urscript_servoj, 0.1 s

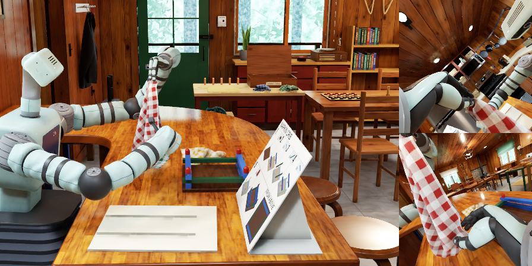R joints 75 43 -48 88 147 -62 40, 494 37 1159, -67 65 -37, 70 72 0, 24, tips 13 21 104, 17 57 105, 4 58 105. L joints 85 47 -13 79 162 -96 -3, 476 96 1374, -12 -69 -71, 12 70 -70, 0, tips 12 -32 105, 18 -41 105, 4 -39 105. Torso joints 263. Base. Camera 695 -1695 1626, -3 97 -24, 100 3 0
servoj([1.3145, 0.7573, -0.8311, 1.5402, 2.5706, -1.0827, 0.6913]) # right
rq_move(179) # right
set_thumb([0.013, 0.021, 0.104]) # right
set_index([0.017, 0.057, 0.105]) # right
set_middle([0.004, 0.058, 0.105]) # right
servoj([1.4812, 0.8249, -0.2312, 1.3819, 2.8292, -1.6797, -0.0474]) # left
rq_move(255) # left
set_thumb([0.012, -0.032, 0.105]) # left
set_index([0.018, -0.041, 0.105]) # left
set_middle([0.004, -0.039, 0.105]) # left
set_torso([0.263])
set_base([0.000, 0.000, 0.0000])

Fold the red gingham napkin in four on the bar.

servoj([1.3139, 0.7575, -0.8306, 1.5401, 2.5713, -1.0833, 0.6903]) # right
rq_move(197) # right
set_thumb([0.013, 0.025, 0.104]) # right
set_index([0.017, 0.052, 0.105]) # right
set_middle([0.004, 0.053, 0.105]) # right
set_thumb([0.017, -0.062, 0.090]) # left
set_index([0.015, -0.021, 0.094]) # left
set_middle([0.004, -0.030, 0.100]) # left
set_base([0.000, 0.000, -0.0001])
